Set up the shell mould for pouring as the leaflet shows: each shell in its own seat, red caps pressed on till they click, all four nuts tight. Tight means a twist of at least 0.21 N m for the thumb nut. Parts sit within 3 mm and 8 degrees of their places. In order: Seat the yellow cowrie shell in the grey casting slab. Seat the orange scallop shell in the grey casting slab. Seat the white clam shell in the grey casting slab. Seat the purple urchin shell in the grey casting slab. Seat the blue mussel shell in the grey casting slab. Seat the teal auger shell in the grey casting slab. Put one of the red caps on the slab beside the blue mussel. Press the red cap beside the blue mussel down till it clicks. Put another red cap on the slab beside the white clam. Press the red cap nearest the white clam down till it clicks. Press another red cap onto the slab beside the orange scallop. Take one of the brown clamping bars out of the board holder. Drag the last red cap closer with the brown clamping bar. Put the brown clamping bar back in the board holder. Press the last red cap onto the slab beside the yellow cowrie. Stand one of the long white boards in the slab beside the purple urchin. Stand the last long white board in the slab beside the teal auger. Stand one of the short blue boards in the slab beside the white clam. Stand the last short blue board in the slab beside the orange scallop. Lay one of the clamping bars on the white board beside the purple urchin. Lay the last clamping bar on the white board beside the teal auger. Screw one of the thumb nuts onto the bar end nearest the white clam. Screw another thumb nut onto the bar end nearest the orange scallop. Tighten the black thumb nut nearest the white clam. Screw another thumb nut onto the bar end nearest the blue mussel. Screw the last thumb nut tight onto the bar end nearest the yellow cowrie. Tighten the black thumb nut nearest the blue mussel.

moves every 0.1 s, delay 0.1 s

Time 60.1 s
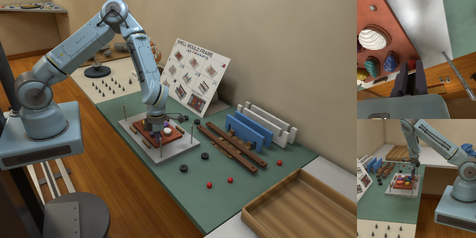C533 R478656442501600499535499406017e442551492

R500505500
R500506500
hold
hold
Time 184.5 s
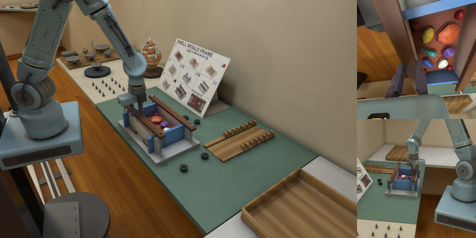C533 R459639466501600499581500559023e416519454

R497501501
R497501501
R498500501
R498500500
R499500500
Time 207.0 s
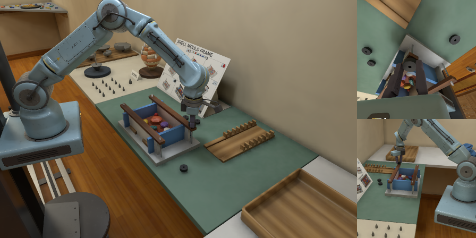C533 R511640444500600500478500402031e445546469

hold
hold
R503500498500485500500
R505500496500462500500
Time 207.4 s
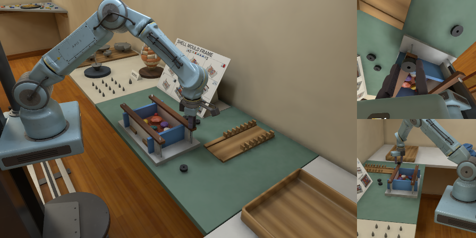C533 R510640444500600500472500404036e445546471

R507500497500448500500
R508499500500445499500
R508499503500444499500
R507500505500444500500
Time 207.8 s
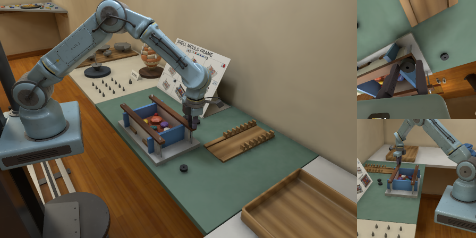C533 R513640444500600499546499411036e446545463

R506500507501444500500
R504500507501444500500e500500480
R502499507500444500500e499499481
R501500508500444500500
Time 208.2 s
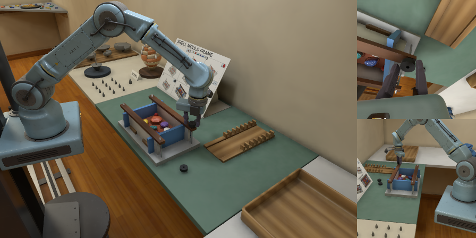C533 R515640446500600500597500476036e446545456

R500500509500445500500
R498500508500445500500
R496500507501444500500
R494499506501444500500
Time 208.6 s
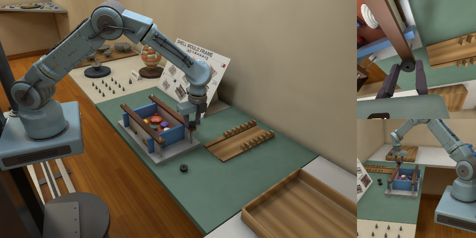C533 R515640450500600499582501557036e446545450

R493499504500444500500
R492500504500445500500
R492500502500445500500e495498481
R492500500500444500500
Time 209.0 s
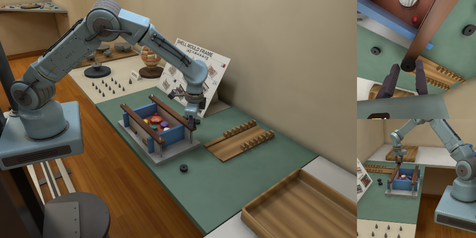C533 R512640452500600499512501599036e444544443

R492500498501444500500
R492500497501445500500
R494499494500445499500
R495500494500445500500
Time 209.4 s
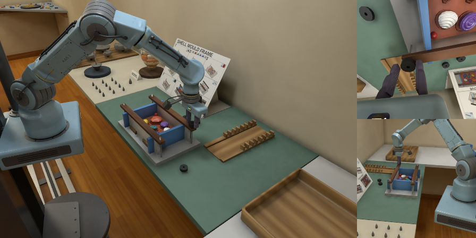C533 R508640451500600500434500575036e442544435

R496500493500446500500
R498500492500447500500e497506479
R500500492500448500500
R503501493500449500500
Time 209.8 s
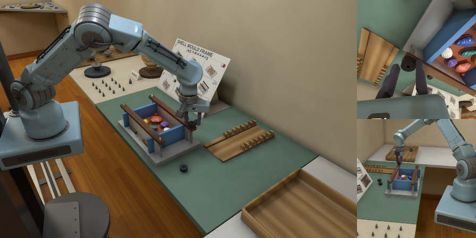C533 R507640448500600499400500504036e441545427

R503500495500456500464e501511482
R502500497500475500500
R502500498
hold
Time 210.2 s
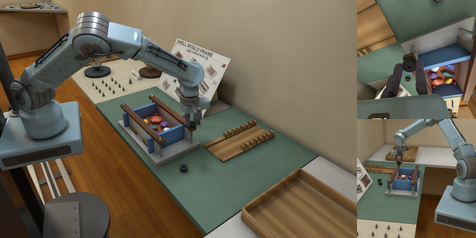C533 R508640446500600499411500453029e441549420

hold
hold
hold
hold
R499500503501521500500
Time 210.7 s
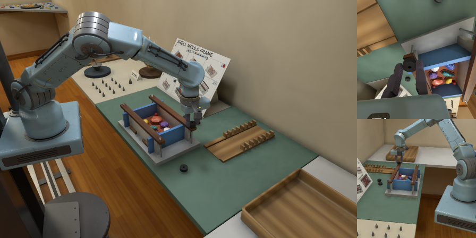C533 R508640446500600499411500454028e441549420

R498500505501543500500
R499500507500551500500
R501500507500550500500
R502500507500551500500
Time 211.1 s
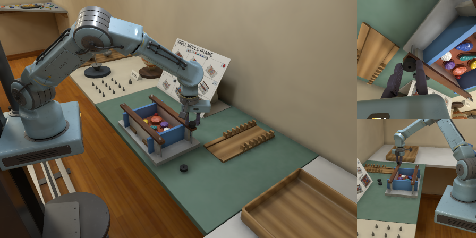C533 R508640448500600500401500513028e441546424

R504500506500552500500e503497515
R505501506500553500500e504498515
R506501505500554500500e504498517
R508501503500556500500
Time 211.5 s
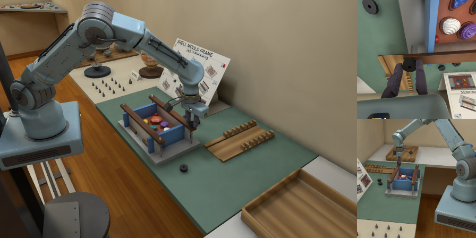C533 R509640450500600500440500580028e442544431

R508501502500556500500
R509501500500555500500
R509501498500556500500
R508501496499556500500
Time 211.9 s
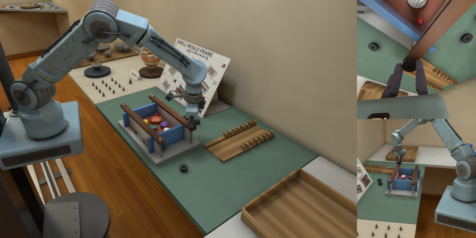C533 R512640451500600500520500598028e443544439

R507502495499556500500e504503513
R506502493499555500500e504503512
R505502492499556501500
R503502491499556501500
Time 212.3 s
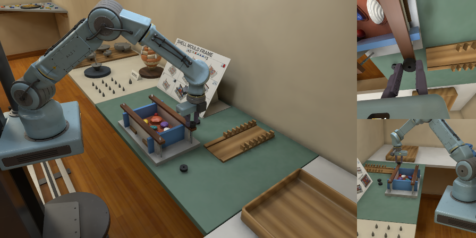C533 R514640450500600500586500550028e445544446

R502502491499555501500
R500502490499556501500
R498502490499557501500
R496503491499556501500e500500513
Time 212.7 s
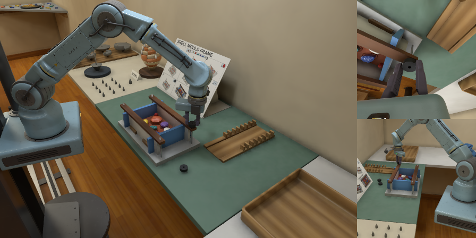C533 R515640447500600500595500468028e446545453

R495503492499555501500
R493503493499556501500
R492503495499556501500
R491503496499556501500
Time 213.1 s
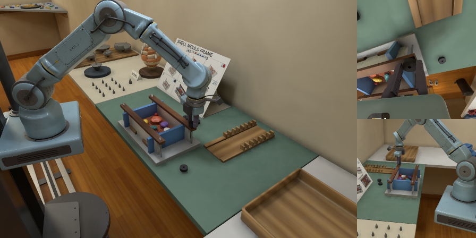C533 R513640445500600500539500408028e446545460

R491504498499556501500
R492504499499543501510
R495503499500520501507
R498503500500505501500
